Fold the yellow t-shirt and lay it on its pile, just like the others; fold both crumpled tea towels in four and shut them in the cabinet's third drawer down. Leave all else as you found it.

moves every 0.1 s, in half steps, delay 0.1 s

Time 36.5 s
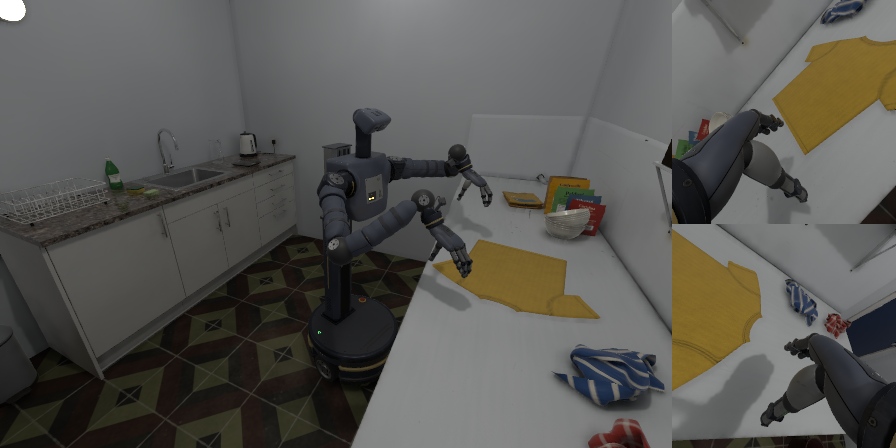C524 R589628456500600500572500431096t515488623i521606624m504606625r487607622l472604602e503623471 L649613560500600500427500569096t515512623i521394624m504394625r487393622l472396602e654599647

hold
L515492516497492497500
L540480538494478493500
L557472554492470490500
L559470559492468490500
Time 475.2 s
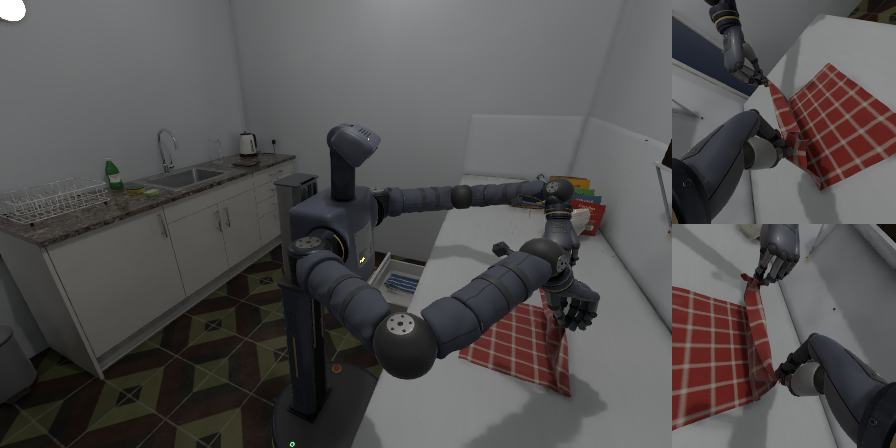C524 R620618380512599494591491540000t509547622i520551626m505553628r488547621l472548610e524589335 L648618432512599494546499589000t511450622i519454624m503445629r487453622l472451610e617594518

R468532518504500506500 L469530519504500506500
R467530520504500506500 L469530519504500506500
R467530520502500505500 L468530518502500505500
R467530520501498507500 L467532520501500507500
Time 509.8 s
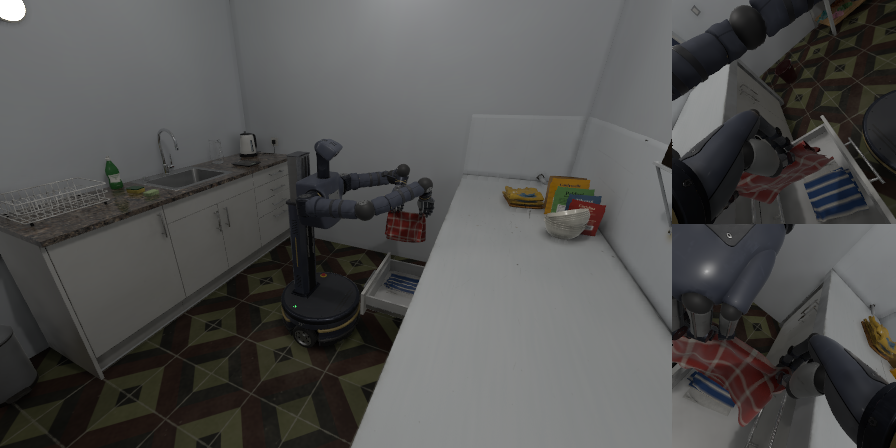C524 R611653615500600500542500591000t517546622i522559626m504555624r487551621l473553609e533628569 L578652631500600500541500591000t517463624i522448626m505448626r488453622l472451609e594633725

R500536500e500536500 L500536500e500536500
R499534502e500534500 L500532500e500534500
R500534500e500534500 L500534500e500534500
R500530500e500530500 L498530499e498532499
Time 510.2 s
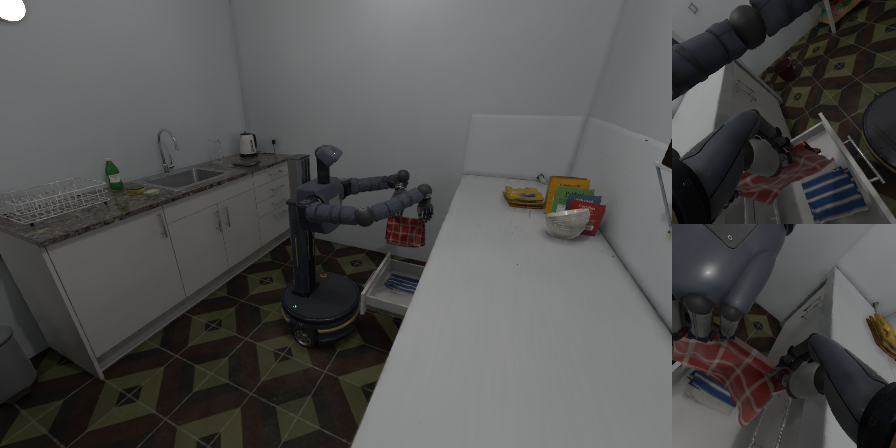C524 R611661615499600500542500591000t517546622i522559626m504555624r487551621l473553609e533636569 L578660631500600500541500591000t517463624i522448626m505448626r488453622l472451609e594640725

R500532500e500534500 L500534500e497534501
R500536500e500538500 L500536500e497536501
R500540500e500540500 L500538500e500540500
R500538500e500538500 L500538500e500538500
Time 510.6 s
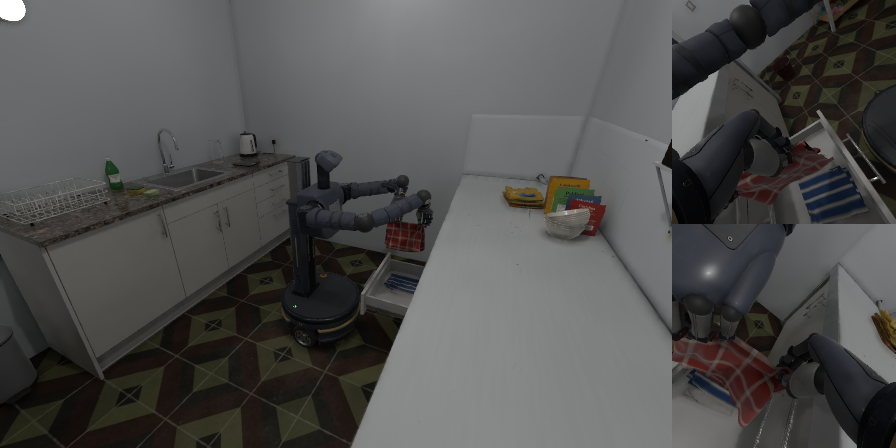C524 R611669615500600500542500591000t517546622i522559626m504555624r487551621l473553609e533644569 L578667631500600500541500591000t517463624i522448626m505448626r488453622l472451609e594648725

R500538500e500536500 L497538501e500538500
R498534499e500534500 L497534501e500536500
R498536499e500538500 L500536500e500538500
R500540500e500542500 L500540500e500540500
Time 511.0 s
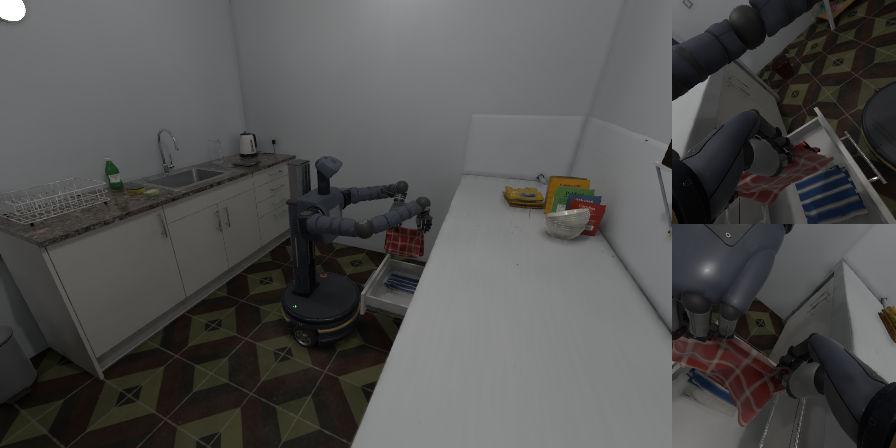C524 R611677615500600500542500591000t517546622i522559626m504555624r487551621l473553609e532652569 L577675631500600500541500591000t517463624i522448626m505448626r488453622l472451609e594656725

R500540500e500540500 L500540500e500538500
R499540502e500538500 L500538500e500538500
R500540500e500540500 L500538500e500540500
R500534500e500536500 L500536500e500538500
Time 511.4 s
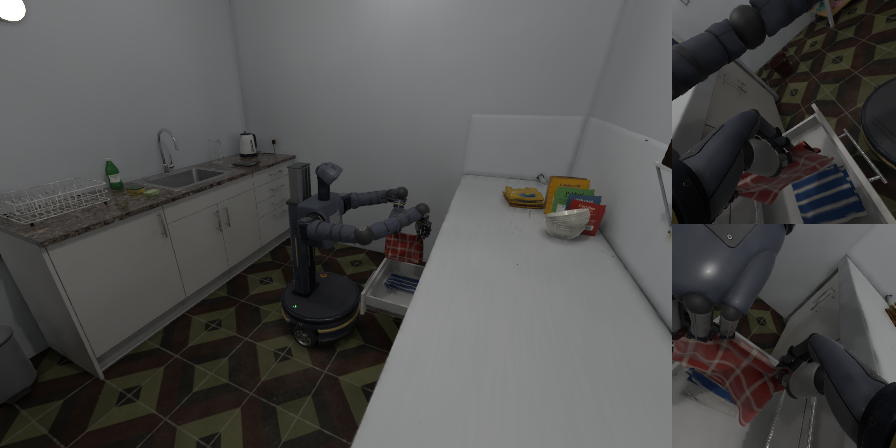C524 R611686615499600500542500591000t517546622i522559626m504555624r487551621l473553609e533660569 L578684631500600500541500591000t517463624i522448626m505448626r488453622l472451609e594665725

R500534500e500536500 L500536500e500536500
R500532500e500534500 L500532500e498534499
R500536500e500536500 L500534500e500534500
R500532500e500532500 L498532499e500532500
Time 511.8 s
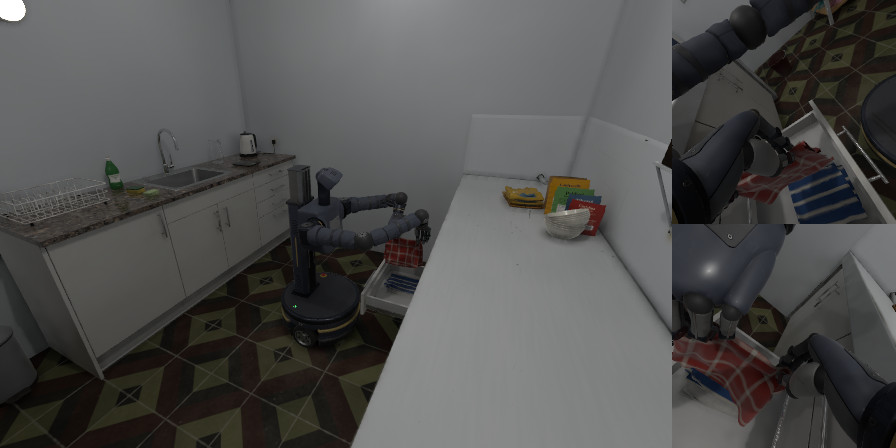C524 R611693615500600500542500591000t517546622i522559626m504555624r487551621l473553609e533668569 L578692631500600500541500591000t517463624i522448626m505448626r488453622l472451609e594673725

R500530500e500530500 L498532499e497530501
R498534499e500534500 L500534500e500536500
R497540501e500540500 L502538501e500542500
R500538500e500542500 L500538500e500542500
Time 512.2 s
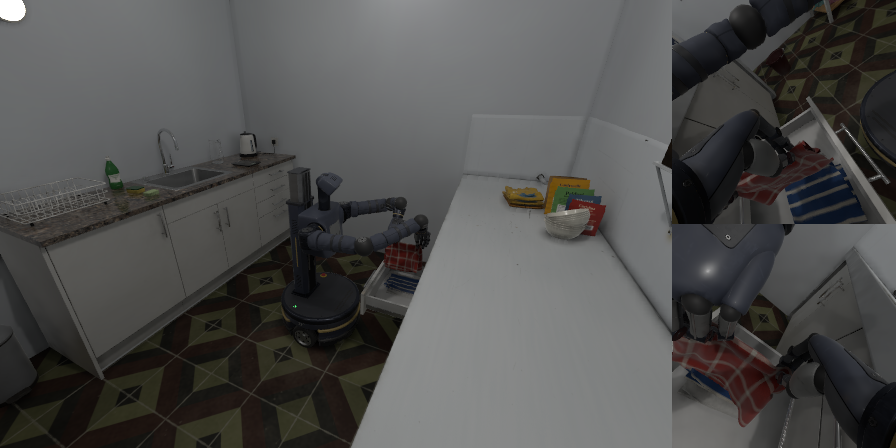C524 R611701615499600500542500591000t517546622i522559626m504555624r487551621l473553609e532676569 L578699631500600500541500591000t517463624i522448626m505448626r488453622l472451609e594680725

R500532500e501534503 L498532499e500534500
R500526500e501530503 L498526499e498532499
R500520500e501524503 L500520500e500524500
R500512500e500514500 L500512500e499514497
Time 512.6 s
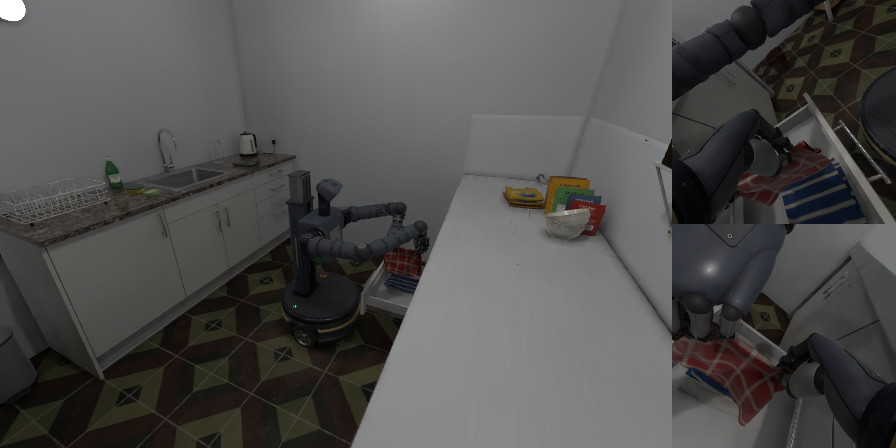C524 R611708615499600500542500591000t517546622i522559626m504555624r487551621l473553609e533682569 L578706630500600500541500591000t517463624i522448626m505448626r488453622l472451609e594687724

L499506502
hold
hold
R500502500
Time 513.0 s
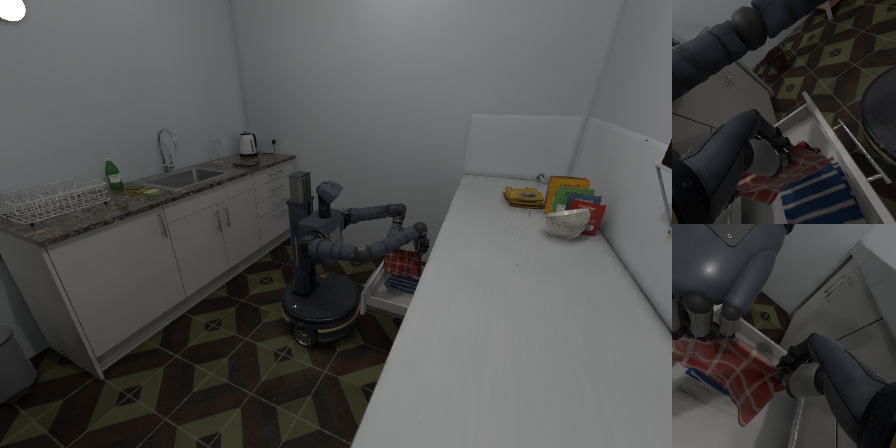C524 R611709615500600500542500591000t517546622i522559626m504555624r487551621l473553609e533683569 L578707631500600500541500591000t517463624i522448626m505448626r488453622l472451609e594688725

hold
hold
hold
hold
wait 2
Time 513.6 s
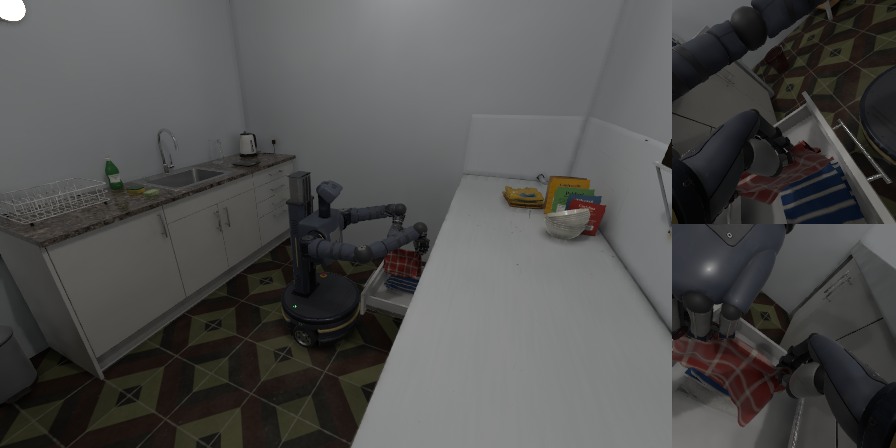C524 R611709615499600500542500591000t517546622i522559626m504555624r487551621l473553609e533683569 L578707631500600500541500591000t517463624i522448626m505448626r488453622l472451609e594688725

hold
R492504474 L492504474
R484508449499500497500 L484510447499500497500
R481512435500502496500 L481512435500502496500
R480512436500502496500 L482510437497502497500
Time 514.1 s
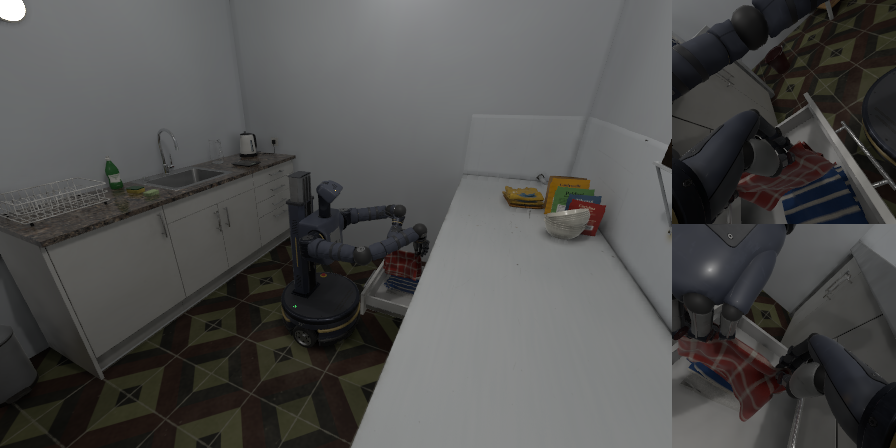C524 R609710608501600499542500591000t517546622i522559626m504555624r487551621l473553609e529685563 L576708623501600500542500591000t517463624i522448626m505448626r488453622l472451609e594688716

R481510441497500497500 L481510441497502497500
R481510439 L481510441e498494446
R481510439499500497500 L481508439497500497500e495488447
R481514439499500497500e465506467 L481512439497500497500
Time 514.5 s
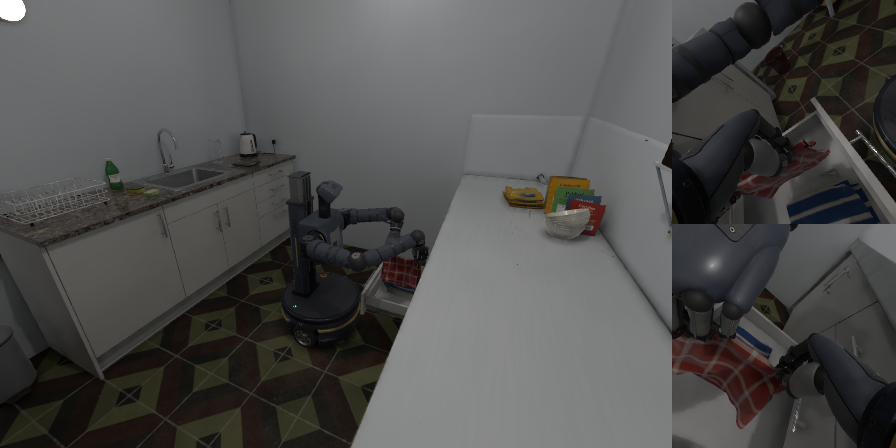C524 R606712596503600498543500590000t517546622i522559626m504555624r487551621l473553609e524687557 L572710612503600499543500590000t517463624i522448626m505448626r488453622l472451609e594687707

R480524447 L482524448
R483534455 L482534457
R482540461 L483540460
R483540464 L484542462
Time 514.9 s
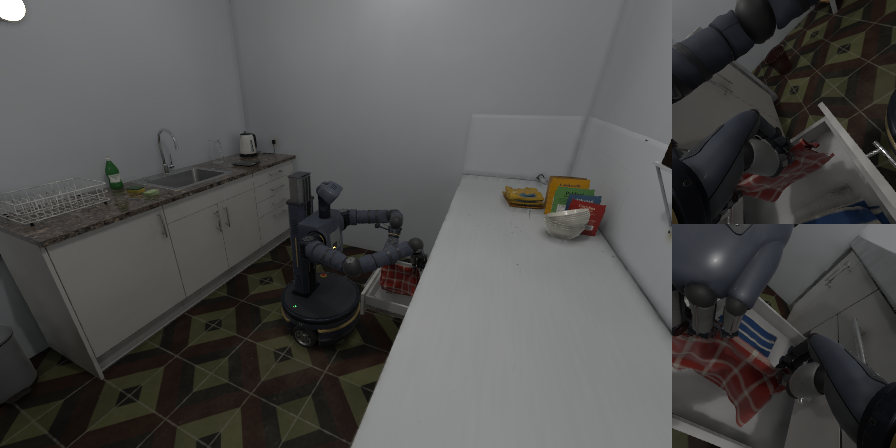C524 R601718584504600498543500590000t517546622i522559626m504555624r487551621l473553609e517691549 L568716599504600498543500590000t517463624i522448626m505448626r488453622l472451609e593689695

R489536475 L489538475
R496532489 L495532491
R499530497 L498530499
R498530499 L498530499
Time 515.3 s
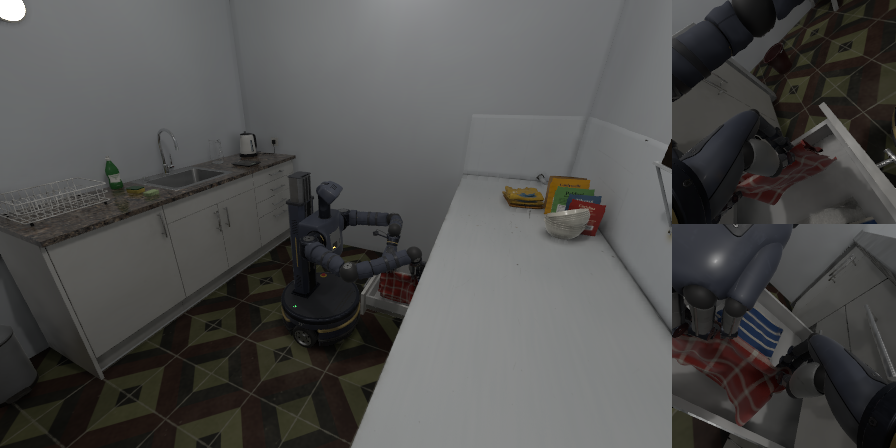C524 R599726579504600498543500590000t517546622i522559626m504555624r487551621l473553609e514696547 L566724595504600498543500590000t517463624i522448626m505448626r488453622l472451609e592693692

R499532497 L499532497e502508501
R501530498 L499530497
R502528505 L502528505
R503528512 L505528513
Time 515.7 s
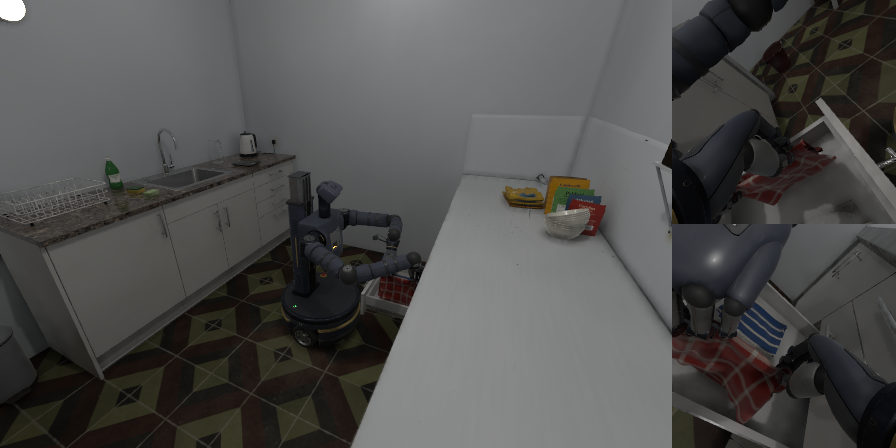C524 R599733579504600498543500590000t517546622i522559626m504555624r487551621l473553609e514699547 L566731594505600498543500590000t517463624i522448626m505448626r488453622l472451609e592695693

R506528516 L506526516
R505526518 L506524516
R511518525 L511518525
R516510533 L516512533
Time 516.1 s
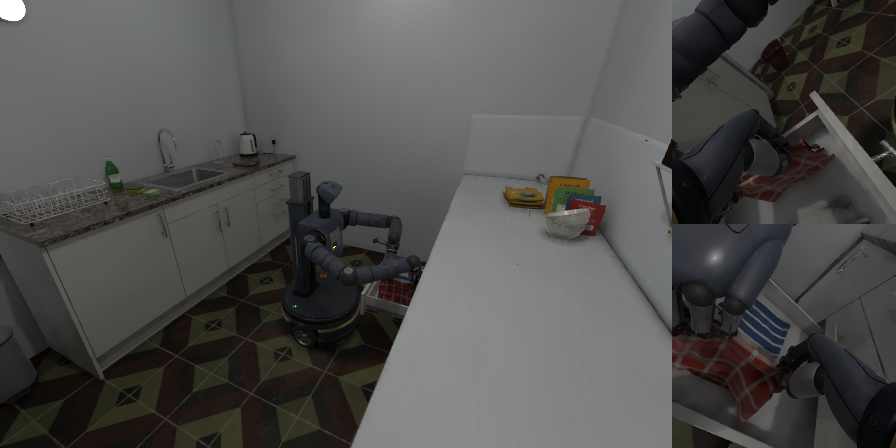C524 R600738582504600498543500590000t517546622i522559626m504555624r487551621l473553609e514701548 L567736597504600498543500590000t517463624i522448626m505448626r488453622l472451609e593698696

R517506536 L517506536
R517506536 L517506536
R517506536e515496516 L517506536
R518506539 L518506539
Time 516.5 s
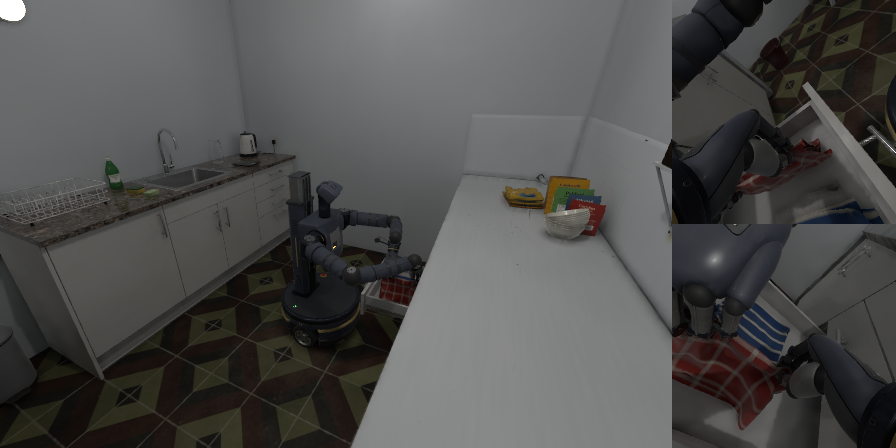C524 R604740590504600498543500590000t517546622i522559626m504555624r487551621l473553609e519702552 L571738606505600498543500590000t517463624i522448626m505448626r488453622l472451609e594700706

R517504536 L517504536
R517504532 L515504531
R515504531501500498500 L515504531
R515504531 L514504533
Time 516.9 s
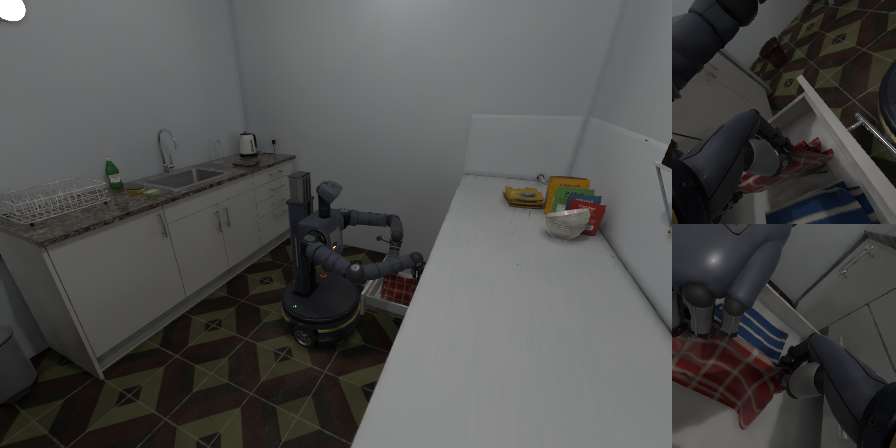C524 R608741597504600498543500590000t517546622i522559626m504555624r487551621l473553609e523702556 L574739613505600498543500590000t517463624i522448626m505448626r488453622l472451609e594702713

R514504533 L515504531e499496530
R515504531 L515504531
R515504531 L515504531
R515504531 L515506531
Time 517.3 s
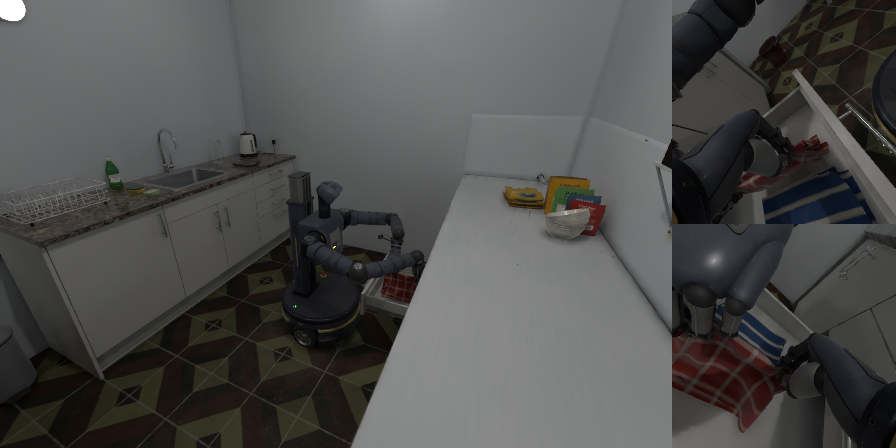C524 R611742604505600498543500590000t517546622i522559626m504555624r487551621l473553609e527702561 L577740620505600498543500590000t517463624i522448626m505448626r488453622l472451609e594702721

R513510530 L515512531
R512516527e514496517 L513516530
R514520528e511498518 L512518527
R514518528e514506522 L512518527
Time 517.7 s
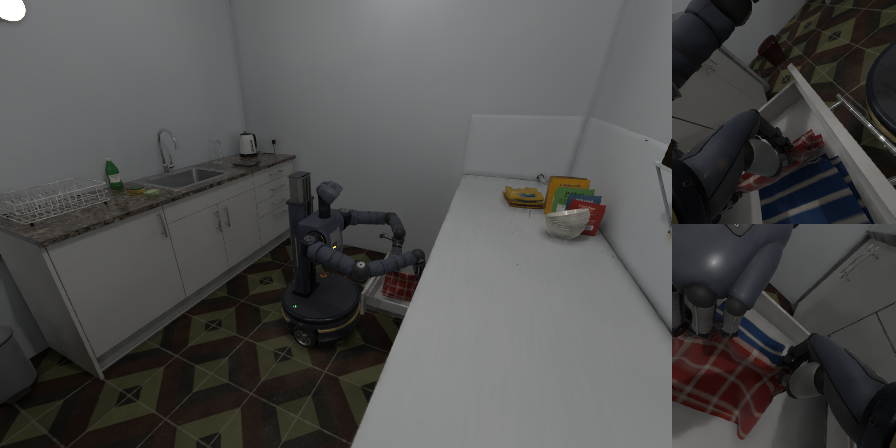C524 R614745610505600498543500590000t517546622i522559626m504555624r487551621l473553609e530702565 L581743626505600498543500590000t517463624i522448626m505448626r488453622l472451609e593704727

R513518530 L514518528
R513516525 L513518525
R506510516 L507510514
R502504505 L502504505
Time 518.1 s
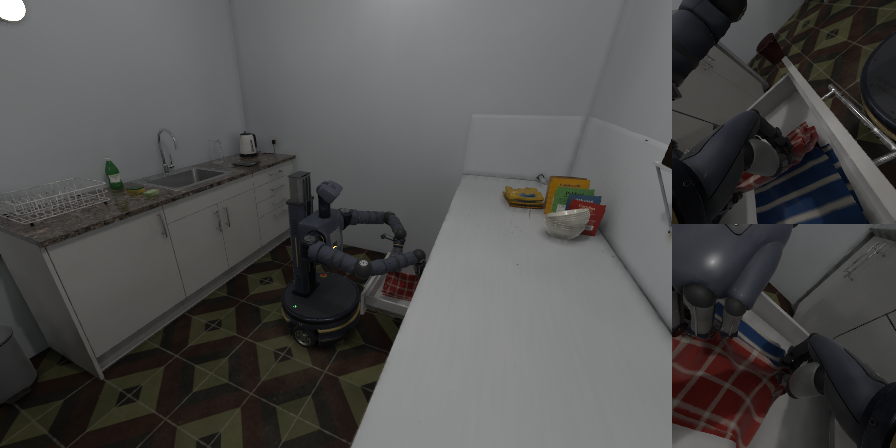C524 R617748616505600498543500590000t517546622i522559626m504555624r487551621l473553609e533704569 L583747632504600498543500590000t517463624i522448626m505448626r488453622l472451609e592705732

hold
hold
hold
R504510511 L506510511
R510522522 L512522523
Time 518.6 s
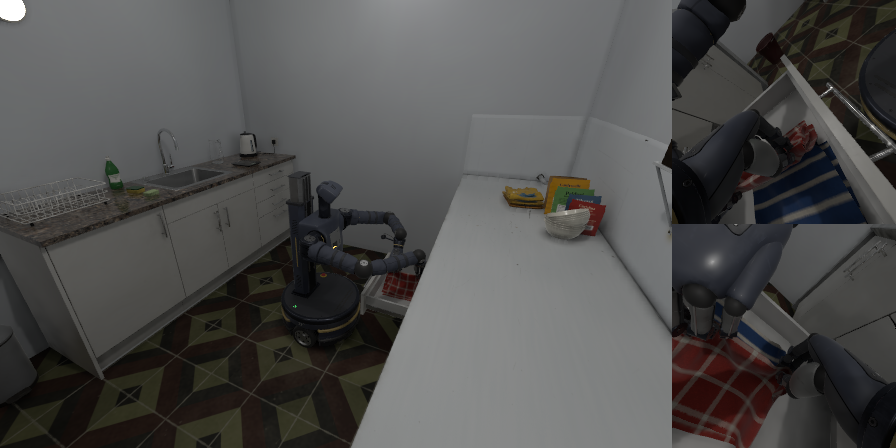C524 R617749617505600498543500590000t517546622i522559626m504555624r487551621l473553609e533705570 L583747632505600498543500590000t517463624i522448626m505448626r488453622l472451609e591706733

R513528530499500502500 L513528530501500503500
R513526530 L511528529
R512526527501500503500 L512526527
R512526527 L512526527
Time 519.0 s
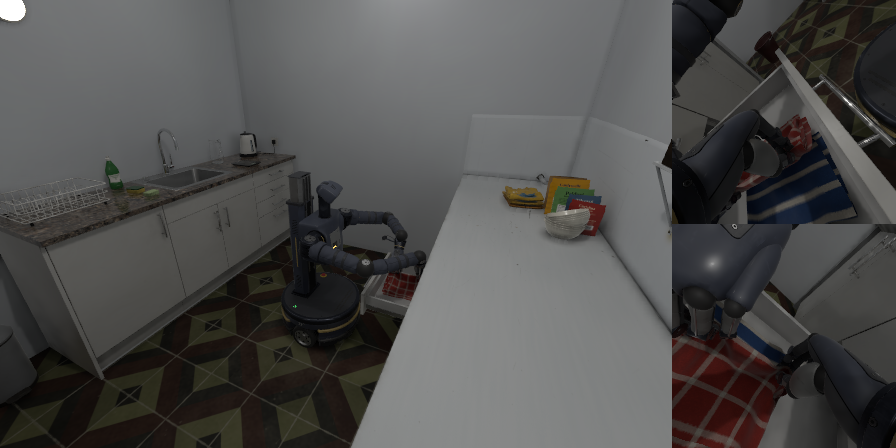C524 R620755623504600498543500590000t517546622i522559626m504555624r487551621l473553609e536707577 L586753638503600498543500590000t517463624i522448626m505448626r488453622l472451609e589708739

R512524527 L513526525502500501500
R511522525 L512524523
R511522520502500501500e510500526 L510522522501500503500
R509522519e511496525 L510522522
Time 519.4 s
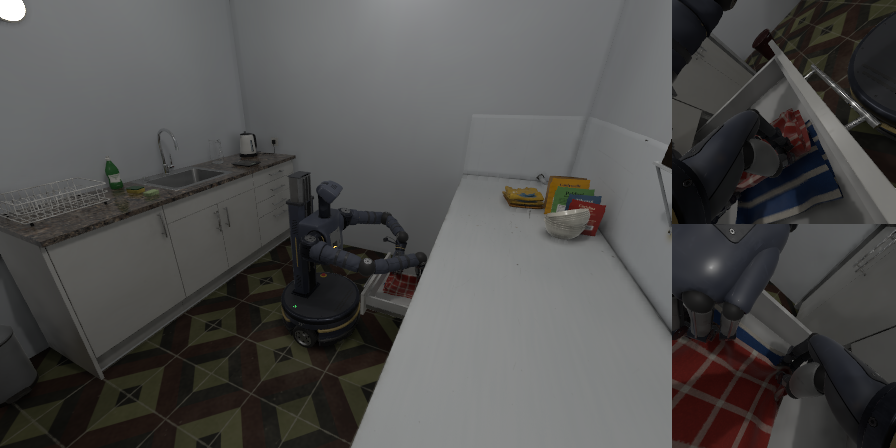C524 R622760628503600499543500590000t517546622i522559626m504555624r487551621l473553609e539709583 L589758644503600499543500590000t517463624i522448626m505448626r488453622l472451609e587710743

R510520522e512496527 L510524522
R508522521e510506531 L509522519
R507516514501500503500e507508529 L509516515501500503500
R503510508 L505512509
